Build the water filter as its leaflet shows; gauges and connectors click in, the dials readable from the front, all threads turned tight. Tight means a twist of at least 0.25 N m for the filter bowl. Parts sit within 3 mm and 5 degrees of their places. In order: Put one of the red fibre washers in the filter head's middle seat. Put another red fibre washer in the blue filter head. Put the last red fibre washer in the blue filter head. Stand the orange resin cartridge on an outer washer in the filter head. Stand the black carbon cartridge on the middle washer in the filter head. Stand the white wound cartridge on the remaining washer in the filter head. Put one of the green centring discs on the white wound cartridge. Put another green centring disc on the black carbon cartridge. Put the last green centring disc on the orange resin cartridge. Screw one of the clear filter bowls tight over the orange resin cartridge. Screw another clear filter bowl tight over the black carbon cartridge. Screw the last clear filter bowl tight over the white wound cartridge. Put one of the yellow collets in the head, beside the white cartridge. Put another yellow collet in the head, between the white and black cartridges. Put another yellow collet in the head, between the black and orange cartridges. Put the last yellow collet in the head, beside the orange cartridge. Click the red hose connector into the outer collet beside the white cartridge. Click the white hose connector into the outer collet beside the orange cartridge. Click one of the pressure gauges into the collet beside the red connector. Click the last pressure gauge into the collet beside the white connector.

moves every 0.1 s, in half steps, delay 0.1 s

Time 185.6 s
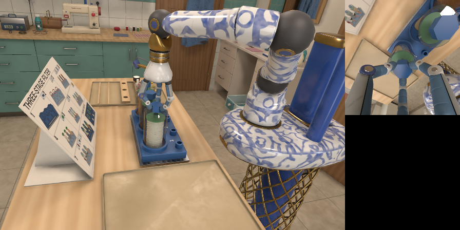C528 R492582424499600500590501544030t500477645i520512645m481512645e565513389

R501502497500496500500t500511495i483491491m516491492
R501502497500494500500t500501500i499500500m501500500
R502502499499492498500t500499500i501500500m499501500
R500502500499488498500t500499500i501500500m499501500
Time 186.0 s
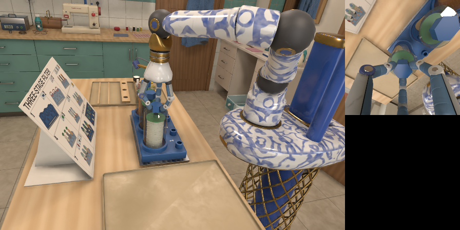C528 R492582424500600500588500547033t500476646i522513646m479513646e565513389

R500502500500476500500t500498500i501500500m499501500
R500500500501462502500t500498500i501500500m498501500
R500500500500434500500t500492500i506503500m493504500e505478513
R500500500500410500500i508504500
